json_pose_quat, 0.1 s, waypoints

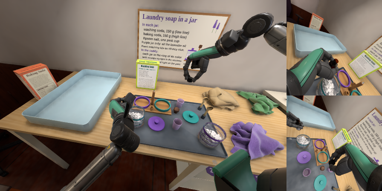R 401 -388 301, 0 0 -100, 97 26 0, 14, tips 15 30 124, 24 58 126, 6 59 125, -10 43 56, -22 42 51. L 475 -124 185, 63 -68 -39, -73 -68 1, 0, tips 16 -38 122, 19 -52 123, 6 -47 61, -10 -43 55, -22 -42 51. Base. Head -24 33. Camera 137 -36 505, 69 -34 -64, -40 -91 5
{"right": {"position": [0.401, -0.388, 0.301], "rotation": [0.001, 0.608, 0.794, 0.001], "gripper": 0.014, "thumb": [0.015, 0.030, 0.124], "index": [0.024, 0.058, 0.126], "middle": [0.006, 0.059, 0.125], "ring": [-0.010, 0.043, 0.056], "little": [-0.022, 0.042, 0.051]}, "left": {"position": [0.475, -0.124, 0.185], "rotation": [0.224, 0.765, -0.330, 0.506], "gripper": 0.000, "thumb": [0.016, -0.038, 0.122], "index": [0.019, -0.052, 0.123], "middle": [0.006, -0.047, 0.061], "ring": [-0.010, -0.043, 0.055], "little": [-0.022, -0.042, 0.051]}, "base": [0.000, 0.000, 0.000], "head": [-0.420, 0.574]}

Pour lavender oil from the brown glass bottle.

{"right": {"position": [0.400, -0.387, 0.300], "rotation": [0.001, 0.605, 0.796, 0.001], "gripper": 0.001, "thumb": [0.017, 0.042, 0.121], "index": [0.022, 0.049, 0.123], "middle": [0.007, 0.055, 0.124], "little": [-0.021, 0.040, 0.052]}, "left": {"position": [0.475, -0.125, 0.184], "rotation": [0.224, 0.763, -0.334, 0.507], "thumb": [0.018, -0.065, 0.108], "index": [0.020, -0.035, 0.114], "middle": [0.006, -0.045, 0.063], "ring": [-0.010, -0.042, 0.056], "little": [-0.021, -0.041, 0.051]}, "base": [-0.004, -0.004, -0.050], "head": [-0.417, 0.575]}
